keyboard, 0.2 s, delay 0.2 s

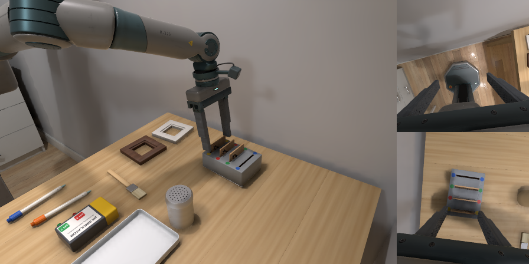R 35 427 635, 13 98 -13, -67 0 -74, 81. L -545 116 1113, 0 100 0, 72 0 -70, 128. Camera 507, -2 53 85, 100 5 0

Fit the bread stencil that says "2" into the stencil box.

R> r10 s1 z2
